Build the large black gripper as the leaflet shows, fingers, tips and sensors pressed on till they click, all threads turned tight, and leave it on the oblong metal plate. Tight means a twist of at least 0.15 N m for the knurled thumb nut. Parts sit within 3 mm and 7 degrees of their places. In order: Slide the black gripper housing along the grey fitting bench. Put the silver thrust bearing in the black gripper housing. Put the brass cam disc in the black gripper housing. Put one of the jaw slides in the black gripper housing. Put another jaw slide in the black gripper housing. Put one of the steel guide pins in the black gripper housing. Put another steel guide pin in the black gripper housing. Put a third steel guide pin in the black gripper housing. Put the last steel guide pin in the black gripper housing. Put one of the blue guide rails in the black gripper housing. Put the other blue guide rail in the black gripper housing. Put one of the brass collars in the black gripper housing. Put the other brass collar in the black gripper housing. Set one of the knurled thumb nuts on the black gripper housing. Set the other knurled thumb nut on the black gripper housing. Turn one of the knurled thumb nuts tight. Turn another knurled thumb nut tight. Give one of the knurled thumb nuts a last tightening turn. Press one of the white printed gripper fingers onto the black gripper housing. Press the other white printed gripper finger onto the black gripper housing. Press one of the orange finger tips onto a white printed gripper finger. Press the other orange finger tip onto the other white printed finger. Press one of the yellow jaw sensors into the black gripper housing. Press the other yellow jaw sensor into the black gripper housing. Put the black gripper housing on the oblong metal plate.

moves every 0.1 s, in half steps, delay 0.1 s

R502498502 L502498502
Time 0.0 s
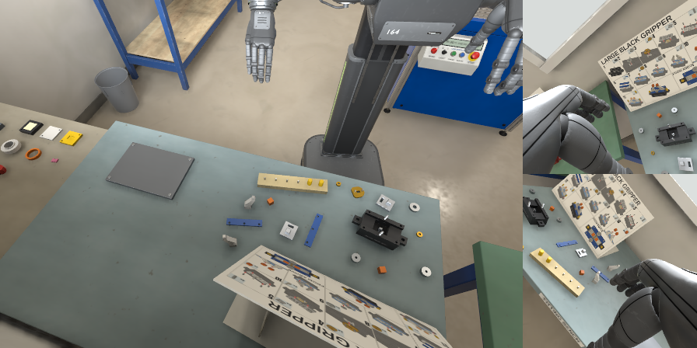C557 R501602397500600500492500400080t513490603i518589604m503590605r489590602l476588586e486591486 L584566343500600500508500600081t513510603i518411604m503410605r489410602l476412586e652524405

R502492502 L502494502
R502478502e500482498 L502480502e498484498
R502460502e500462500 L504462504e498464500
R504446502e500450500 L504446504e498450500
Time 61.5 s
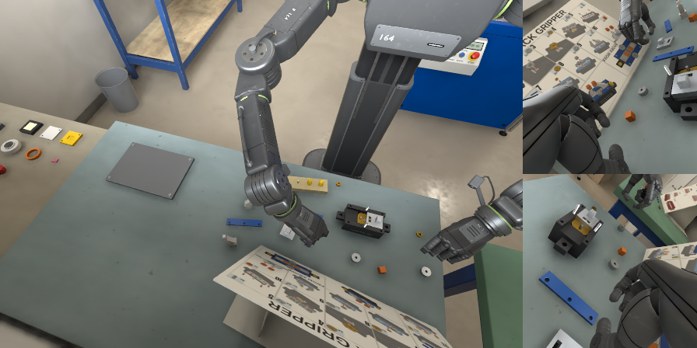C557 R520657311501600500591499458013t514521590i514557592m505537562r492534555l482533550e496597391 L591650299479598494587522544013t514479591i514442591m505463563r492466555l482467550e682584342

R459520511500508502500
R477514508
hold
hold
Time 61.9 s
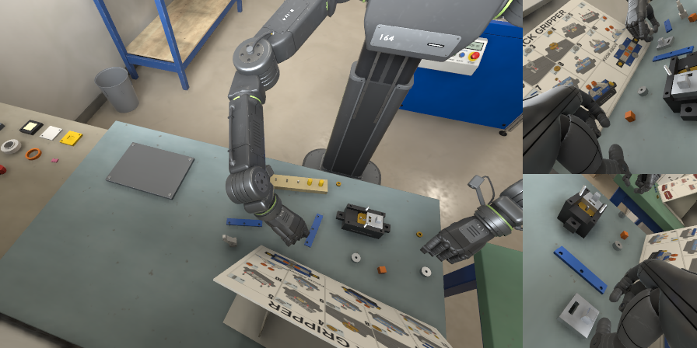C557 R513661312500600500589500455013t514521590i514557592m505537562r492534555l482533550e495598392 L591650299479598494587522544013t514479591i514442591m505463563r492466555l482467550e682584342

R500498504
hold
hold
R505510510
R507522513500502500500
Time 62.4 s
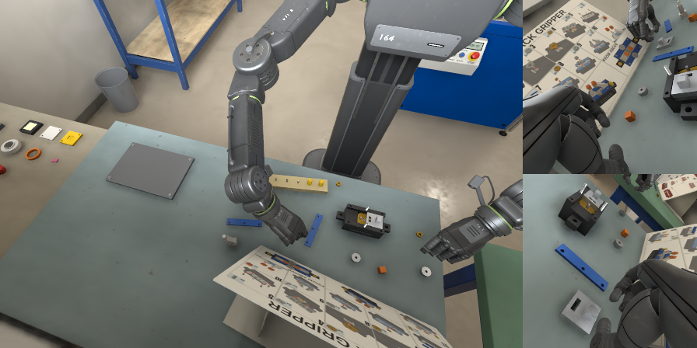C557 R513661312500600500589500455013t514521590i514557592m505537562r492534555l482533550e495598392 L591650299479598494587522544013t514479591i514442591m505463563r492466555l482467550e682584342

R505530514
R505532510
R502524506
R502516504
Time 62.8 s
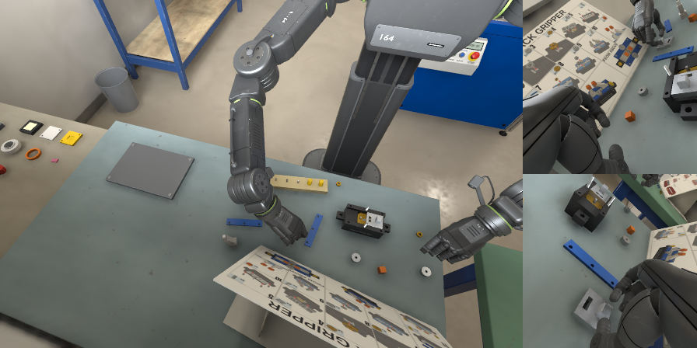C557 R514667314500600500589500454013t514521590i514557592m505537562r492534555l482533550e496601393 L591650299479598494587522544013t514479591i514442591m505463563r492466555l482467550e682584342

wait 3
R500498502
hold
Rt500505500i500495500
hold
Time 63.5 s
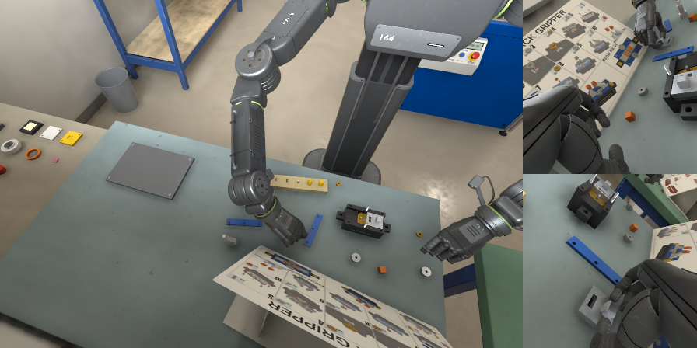C557 R514668314500600500589500454012t514521590i514557592m505537562r492534555l482533550e496601393 L591650299479598494587522544013t514479591i514442591m505463563r492466555l482467550e682584342

Ri501495500
Ri501495500
Rt500501500i501495500
Rt500501500i500495500
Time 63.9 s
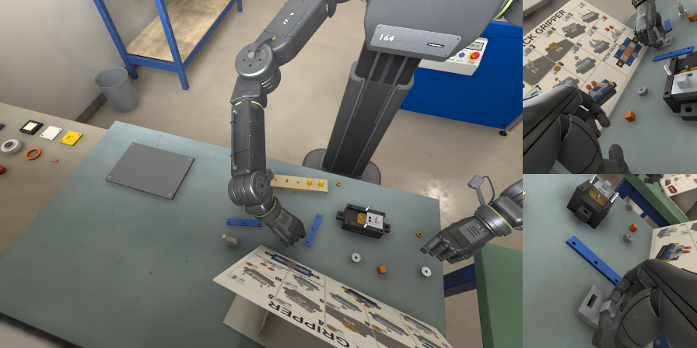C557 R514668314500600500589500454004t514526590i515551592m505537562r492534555l482533550e496601393 L591650299479598494587522544013t514479591i514442591m505463563r492466555l482467550e682584342

Rt500502500i500498499
Rt500500499i500498498l500500499
Rt501503498i501495497m500500498r500500498l500500498
Rt501506497i502493496m500500497l501500498
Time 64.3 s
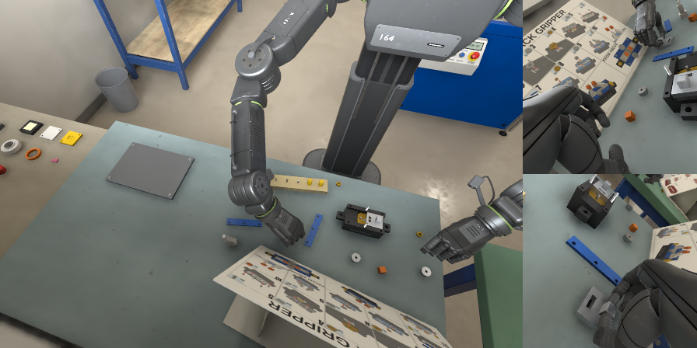C557 R514668314500600500589500454003t514526590i515548591m505537562r492534555l482533550e496601393 L591650299479598494587522544013t514479591i514442591m505463563r492466555l482467550e682584342

Rr500500497l501500498
Rt500508497i501493497m500500497l501500498
Rr500500498
Rm500500497r500500498l500500498
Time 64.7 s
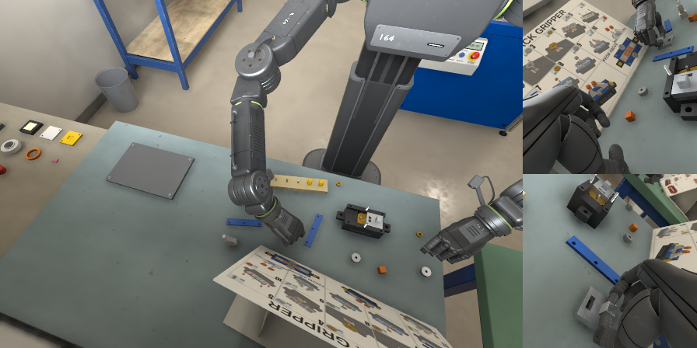C557 R514668314500600500589500454002t514527590i516548592m505537558r492534552l483533547e496601393 L591650299479598494587522544013t514479591i514442591m505463563r492466555l482467550e682584342

Ri501492496r500500498l500500498
hold
Rt501508497m500500498r500500498l500500498
hold
R502500502
Rm500501498r500501498l500501499
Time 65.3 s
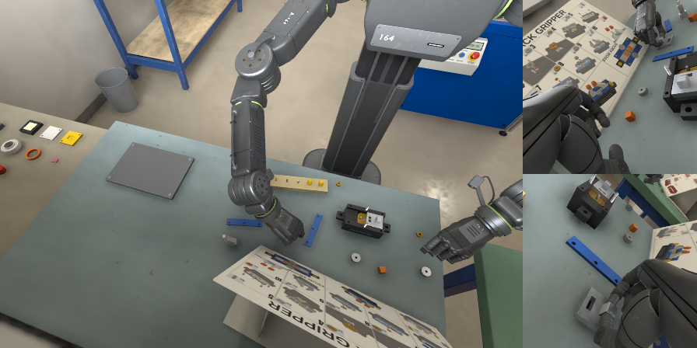C557 R514668314500600500589500454002t514527590i515547592m505537555r492534549l482533544e496601393 L591650299479598494587522544013t514479591i514442591m505463563r492466555l482467550e682584342

hold
hold
R502492504500506500500
R502484504500514498500
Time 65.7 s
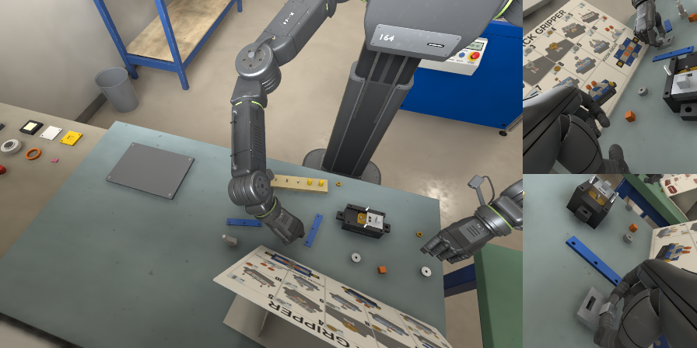C557 R514667314500600500588500453003t514527590i515547592m505538553r492535548l482534543e496601393 L591650299479598494587522544013t514479591i514442591m505463563r492466555l482467550e682584342

R504476504500526498500r499501499l500501499
R504472504498536498500e466484529
R510470505498542496500e463478535
R519470509496544496500
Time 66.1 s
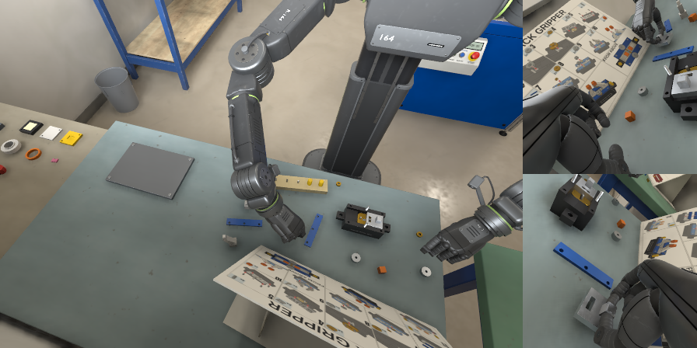C557 R515663314501600499578499438003t514527590i515548592m505538553r491535547l482535543e491599398 L591650299479598494587522544013t514479591i514442591m505463563r492466555l482467550e682584342

R527470510496544496500
R537468511496544496500
R549470514496546496500
R561470515496546496500
